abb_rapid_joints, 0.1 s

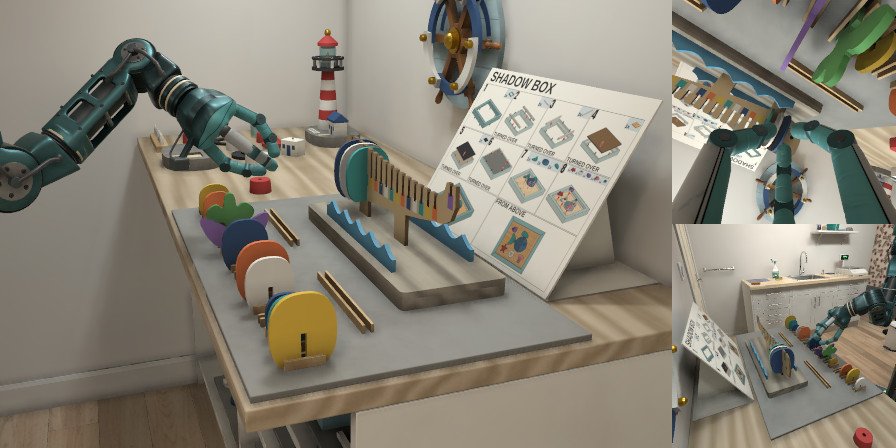R joints -74 20 107 -58 -96 -68, 357 447 143, 52 56 -64, -74 67 -1, 21, tips 0 -19 152, 16 9 152, -17 10 153. Torso joints 655. Base. Camera 970 -478 406, -44 84 -32, 89 46 0
MoveAbsJ [-73.9,19.9,107.4,-57.6,-95.9,-68.5], vmax, fine, tool0;
g_MoveTo 21.5;
Set_thumb [0.0,-18.9,152.3];
Set_index [15.7,9.1,152.4];
Set_middle [-17.3,10.0,152.7];
Set_torso [655.4];
Set_base [0.0,0.0,0.0];

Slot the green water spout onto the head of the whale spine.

MoveAbsJ [-78.1,12.9,115.7,-60.4,-99.9,-67.8], vmax, fine, tool0;
g_MoveTo 21.1;
Set_thumb [0.0,-18.8,152.3];
Set_index [15.7,9.3,152.5];
Set_middle [-16.4,9.1,152.8];
